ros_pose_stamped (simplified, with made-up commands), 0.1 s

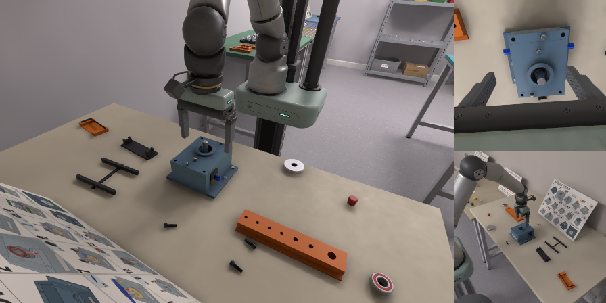R 532 34 122, 1 0 -100, 0 -100 0, 106. Base. Camera 918 285 421, -72 -37 -59, -47 88 4
pose: {position: {x: 0.5320, y: 0.0335, z: 0.1222}, orientation: {x: -1.000, y: 0.001, z: -0.007, w: 0.001}}
gripper: {position: 0.1056}
base: {forward: 0.0000, left: 0.0000, turn_left: 0.000}

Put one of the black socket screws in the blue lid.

pose: {position: {x: 0.5630, y: 0.0773, z: 0.1182}, orientation: {x: -1.000, y: 0.001, z: -0.004, w: 0.003}}
gripper: {position: 0.0916}
base: {forward: -0.0001, left: 0.0000, turn_left: 0.000}
